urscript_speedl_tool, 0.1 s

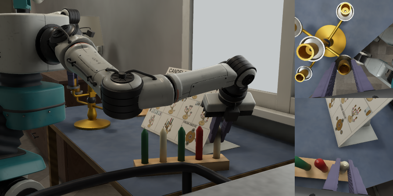R 203 310 962, -8 82 56, 99 0 14, 19. L -302 203 1365, 0 100 0, -9 0 -100, 39. Base. Camera 401, 0 19 98, 100 0 0

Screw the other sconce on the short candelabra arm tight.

speedl(in_tool([0.000, 0.000, 0.000, 0.00, 0.00, 0.00]), a=5) # right
rq_move(255) # right
speedl(in_tool([0.000, 0.000, 0.000, 0.00, 0.01, -2.00]), a=5) # left
rq_move(177) # left
set_base([0.000, 0.000, 0.00])
